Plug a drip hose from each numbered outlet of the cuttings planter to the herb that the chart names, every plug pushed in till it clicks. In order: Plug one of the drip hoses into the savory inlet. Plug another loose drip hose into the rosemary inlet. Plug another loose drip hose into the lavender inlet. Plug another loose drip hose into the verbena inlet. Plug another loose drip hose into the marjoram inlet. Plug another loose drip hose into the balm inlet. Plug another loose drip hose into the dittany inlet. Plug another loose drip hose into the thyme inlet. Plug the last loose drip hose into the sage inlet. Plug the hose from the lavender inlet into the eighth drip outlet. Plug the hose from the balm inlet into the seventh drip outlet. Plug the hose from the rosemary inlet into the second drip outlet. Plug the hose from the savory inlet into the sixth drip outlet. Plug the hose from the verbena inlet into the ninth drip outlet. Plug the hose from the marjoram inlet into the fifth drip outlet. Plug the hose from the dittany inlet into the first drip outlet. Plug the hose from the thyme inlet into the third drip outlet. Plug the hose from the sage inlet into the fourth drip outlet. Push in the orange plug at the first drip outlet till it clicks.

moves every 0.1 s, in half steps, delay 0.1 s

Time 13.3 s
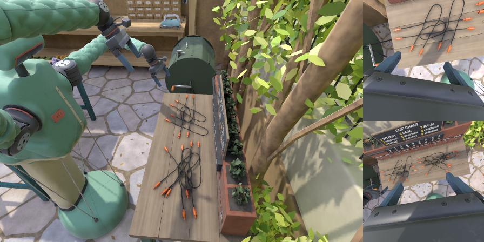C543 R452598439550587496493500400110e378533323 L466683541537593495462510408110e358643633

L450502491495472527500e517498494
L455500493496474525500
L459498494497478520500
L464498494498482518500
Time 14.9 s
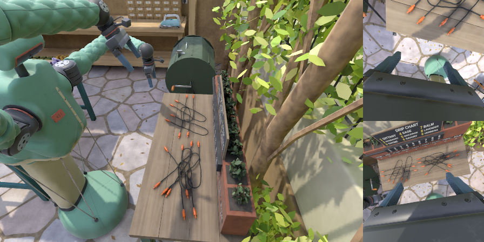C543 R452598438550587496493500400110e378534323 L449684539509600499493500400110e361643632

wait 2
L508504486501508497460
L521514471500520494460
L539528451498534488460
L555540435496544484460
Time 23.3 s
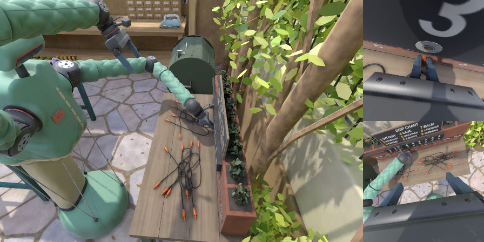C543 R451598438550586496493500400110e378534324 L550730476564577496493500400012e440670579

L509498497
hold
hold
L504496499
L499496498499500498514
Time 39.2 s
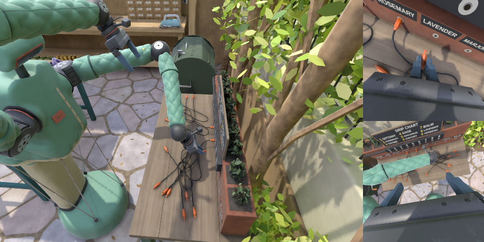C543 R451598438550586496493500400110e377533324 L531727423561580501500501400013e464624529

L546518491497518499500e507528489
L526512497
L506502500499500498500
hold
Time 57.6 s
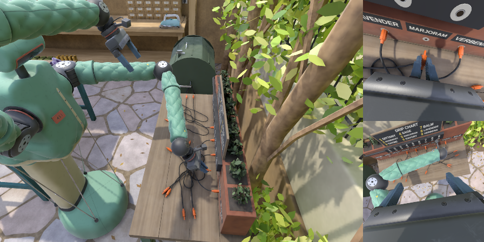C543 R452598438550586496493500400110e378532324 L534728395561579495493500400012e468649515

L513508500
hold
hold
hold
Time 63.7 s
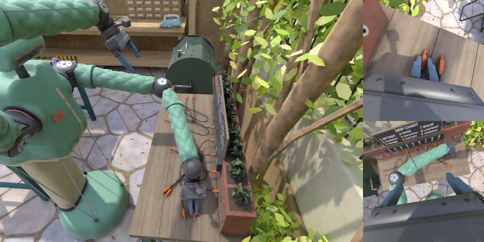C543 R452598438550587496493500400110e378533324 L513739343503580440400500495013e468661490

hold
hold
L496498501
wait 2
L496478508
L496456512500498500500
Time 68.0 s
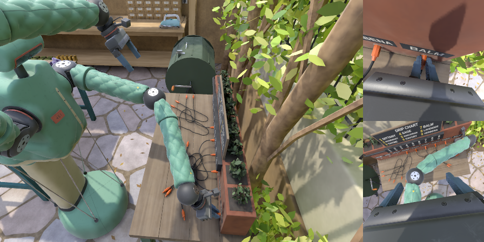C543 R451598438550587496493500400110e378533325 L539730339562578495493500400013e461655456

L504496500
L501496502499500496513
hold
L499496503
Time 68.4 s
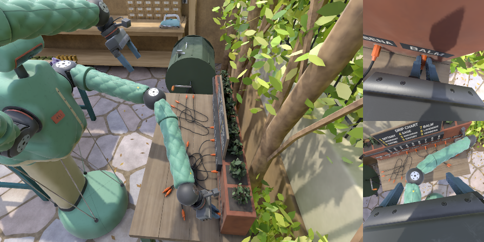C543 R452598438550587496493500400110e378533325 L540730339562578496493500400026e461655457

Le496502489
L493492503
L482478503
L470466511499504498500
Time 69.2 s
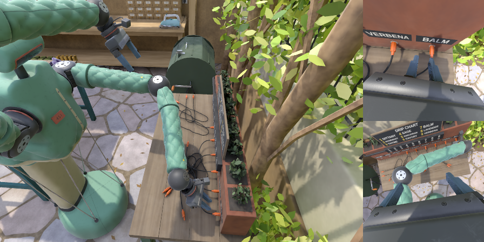C543 R452598438550587496493500400110e378533325 L527724352561577480469500405026e468643482

R496496501 L451500621501568502500e510480671
L460502622501570502500e498484667
L468502621501568502500e488478656
L473500610498564501500e482472628
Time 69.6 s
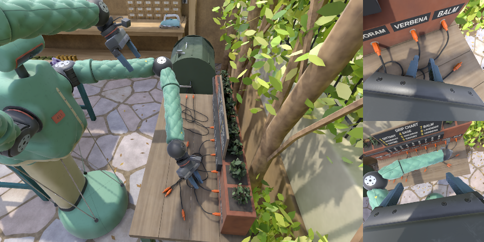C543 R451598438550586496493500400110e377533324 L518724378544577454427501432026e467637518

L476500596498556501500
L481500586500548500500
L482498573500542500500
L483500568501540502500e484510559
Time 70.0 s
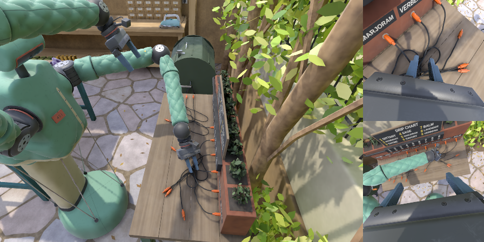C543 R451598438550586496493500400110e377533324 L514725396525577441407501462026e463630538

L483498568501540502500e482542566
L482500573500542500500e477574581
L481500575498544501500e474596580
L481500582498548501500e471592572
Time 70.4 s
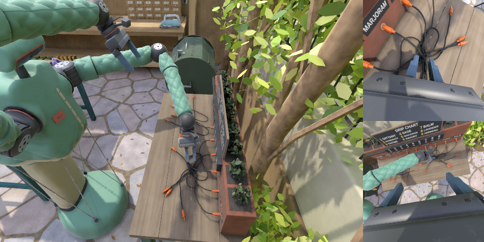C543 R451598438550586496493500400110e377533324 L511725411506577436400500491026e457640554

L478502596500556500500
L473502610500564500500
L469500618500570500500e471558547
L471502622500572500500e476534534
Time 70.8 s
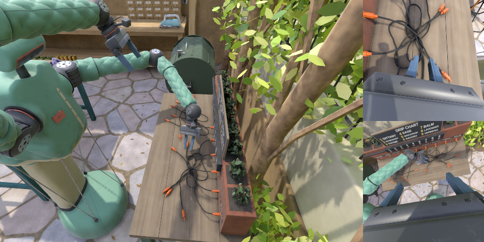C543 R451598439550587496493500400110e377533324 L505726434477576440407500536026e449654569

L470500626500574500500e486522520
L469502624501574502500e492514512
L470502626503574501500e496508506
L469502624502574499500e499500503
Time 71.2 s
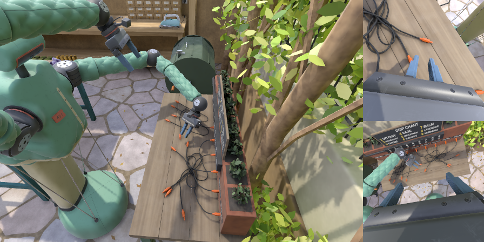C543 R451598439550587496493500400110e377533324 L499726461449576459438501579026e445656576

L471502628502574499500e498494505
L470502626503574501500e498492505
L471500624504574500500e495490508
L472500626504574499500e490490514
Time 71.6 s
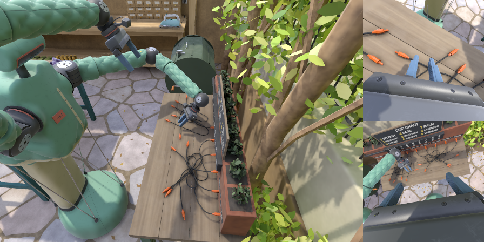C543 R451598439550587496493500400110e377534324 L493727488435576491488501599026e442653581

L473500621502570499500e484490521
L476500607503564501500e487486518
L481500582504550499500e492478512
Re517504504 L487500552504532499500e501470502
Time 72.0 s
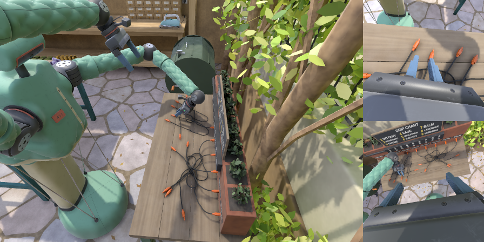C543 R451598439550587496493500400110e377533324 L488728511438576520532501595026e437649587

L495496527504518499500e506474493
hold
hold
hold
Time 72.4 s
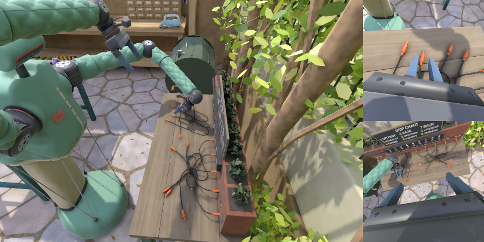C543 R452598438550587496493500400110e378533324 L487728515440576526540500592026e437646587

L497496499
hold
L497496497
L496496495
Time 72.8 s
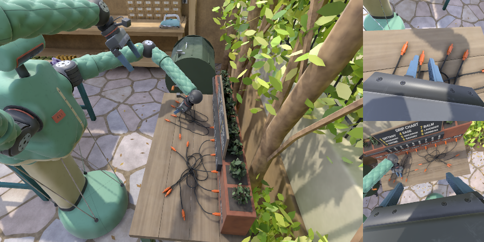C543 R451598439550586496493500400110e378533324 L487728515440576526540500592026e437645587

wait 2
L497496499
hold
L496502500499500498500
L492514501497500493500
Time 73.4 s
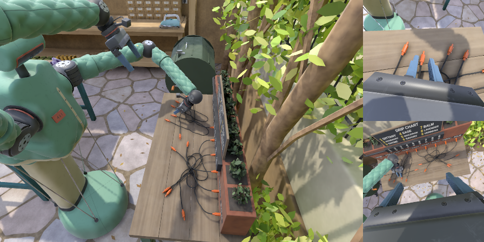C543 R451598439550587496493500400110e378533324 L487728514440576526540500592026e437645587

L488526502496500489500
L484536504493500488500
L485538506494500489500
L487534505497500493500e497514503
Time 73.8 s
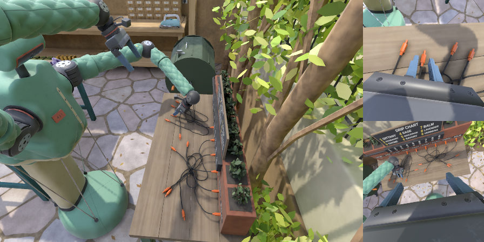C543 R451598439550587496493500400110e378533324 L484735515446581523540500592026e433649592

L492520501
L497506497
hold
L497496499
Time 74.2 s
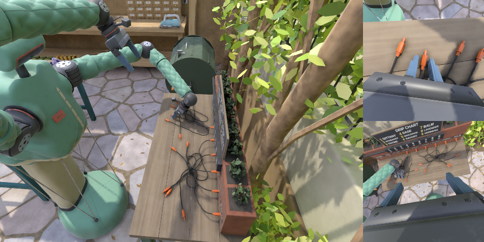C543 R452598438550587496493500400110e378534324 L483739516448582523540500592026e433649592

L497496499500500500474
hold
hold
L497496499
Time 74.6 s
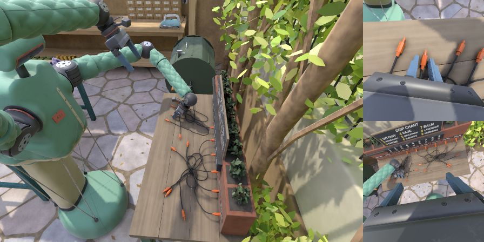C543 R451598439550586496493500400110e377534324 L483739516448582522540500592015e433649592

hold
hold
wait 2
L503476497
L509454495500498500500
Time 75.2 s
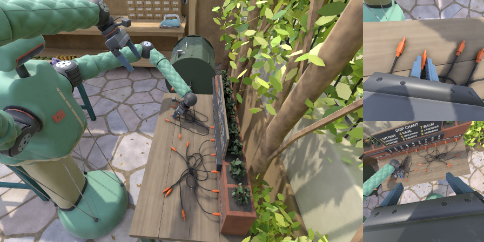C543 R451598439550587496493500400110e377534324 L483739516448582523540500592013e433649592

L520442490500480500500
L528446490501460502500e506490493
L535466491501442502500e503498497
L537486491500432500500e500508500
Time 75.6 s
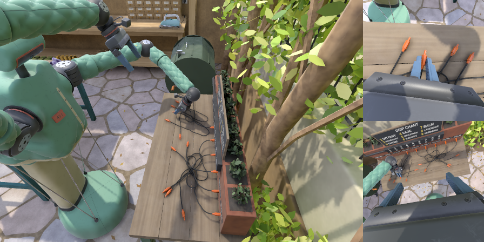C543 R451598438550586496493500400110e378533324 L489728514444582512521500598013e432646592

L535496491500426500500e494516507
L535494491500426500500e486514514
L535496491498426501500e483516517
L535494491498426501500e483514517
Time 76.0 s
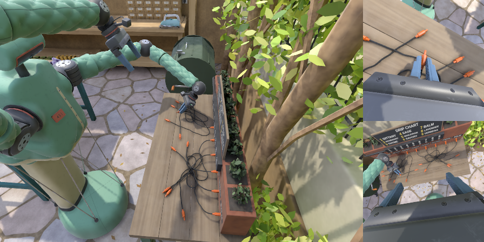C543 R452598439550587496493500400110e377533324 L497728513445582482468500595013e428648596

L535494491500424500500e478512521
L534494489500426500500e476508522
L535498491498426501500e474512522
L537496491497426499500e474508522
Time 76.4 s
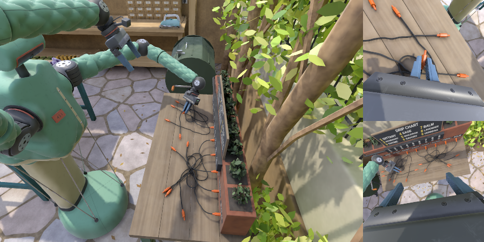C543 R451598438550586496493500400110e378533324 L505727511463581455422499563013e421649603

L535494491499428498500e472500523
L533494490499428498500e477498519
L534494489497426499500e478498517
Re516500509 L535496491497426499500e481494513
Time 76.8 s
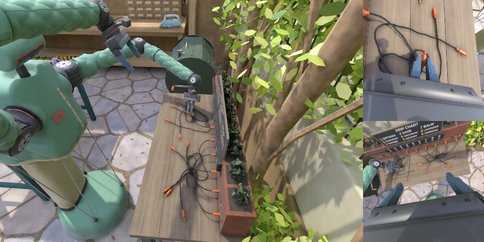C543 R451598439550587496493500400110e378533323 L513727509492581441401500514013e414648609

L535496491499426498500e490486508
L533496492499428498500e495486504
Re514502508 L533492490499432498500e507474495
L526496490500440500500e517472487
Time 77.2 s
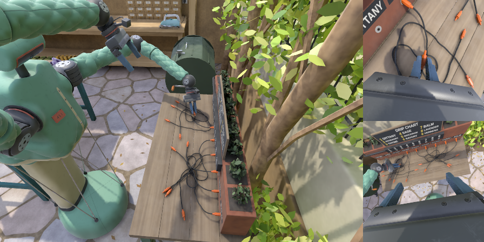C543 R451598439550587496493500400110e378533323 L521726508524580445408500460013e411643610

L526496490500444500500e522470483
L525496493500448500500e522484483
L522496492500448500500e523514483
L523496494502446499500e519542489
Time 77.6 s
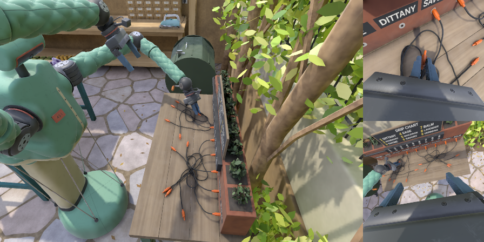C543 R451598438550587496493500400110e378534324 L527726507544580458431499427013e414640608

Re515498507 L527494492501442497500e523556483
Re515506505 L531496493499438496500e534552472
L538500492499434498500
L543502490499438498500
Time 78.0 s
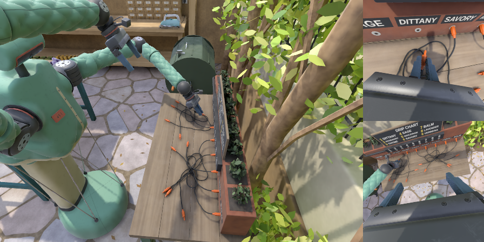C543 R451598439550586496493500400110e378534324 L534726505558579481469500405013e420649604

L548510491501460497500
L541516495502484499500
L523510498
hold
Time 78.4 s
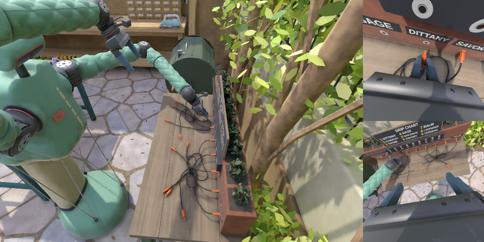C543 R452598438550587496493500400110e378533324 L543729504561579496493500400013e427652597

hold
hold
hold
hold
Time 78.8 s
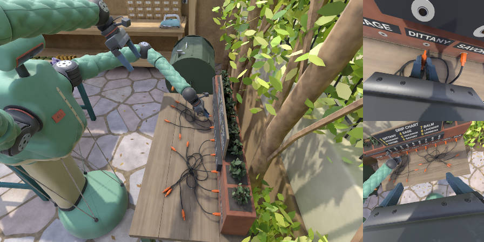C543 R451598439550586496493500400110e378533324 L543729504561579496493500400013e428652597

L499498498
L499498498
hold
hold
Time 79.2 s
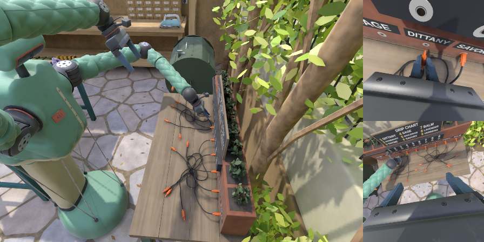C543 R451598439550587496493500400110e378533324 L544730504561579496493500400013e428652597

hold
L510496498e517498483
L522496496
L522496496501500502500
L518496497
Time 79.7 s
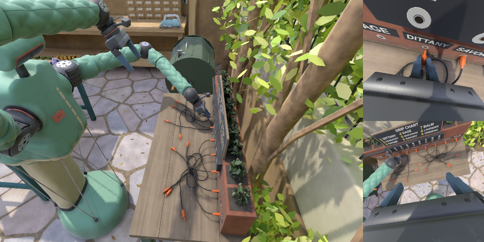C543 R451598438550587496493500400110e378534324 L547730504561579496493500400013e430651594

L516496498501500502500
L518496496
L519496495
L519496495500500500500
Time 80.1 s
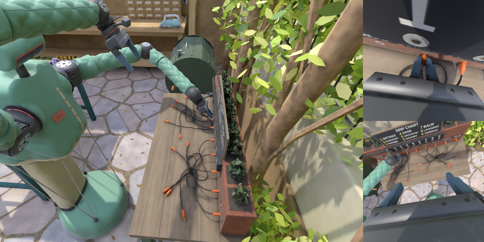C543 R451598439550586496493500400110e378534324 L550730504559581496493500400013e432651592

L518496497499502498500
L512496498500502494500
L507498497498500490500
L507498497500500487500
